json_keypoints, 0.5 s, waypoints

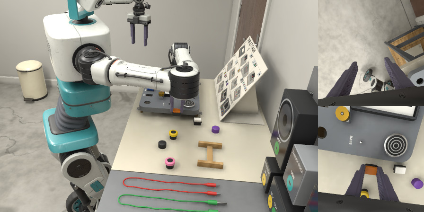R 385 -203 71, 0 0 -100, 88 -48 0, 30. L 460 439 145, 0 0 -100, 65 -76 0, 70. Base. Camera -120 -1121 720, 36 78 -52, 91 -41 2
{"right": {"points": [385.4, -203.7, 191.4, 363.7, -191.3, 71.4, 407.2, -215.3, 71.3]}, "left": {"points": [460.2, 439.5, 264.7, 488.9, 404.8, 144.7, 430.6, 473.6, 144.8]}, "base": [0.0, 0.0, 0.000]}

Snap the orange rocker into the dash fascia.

{"right": {"points": [361.1, -107.5, 247.9, 343.6, -97.4, 127.9, 378.7, -117.1, 127.9]}, "left": {"points": [460.1, 439.6, 264.6, 488.9, 405.0, 144.6, 430.6, 473.8, 144.7]}}
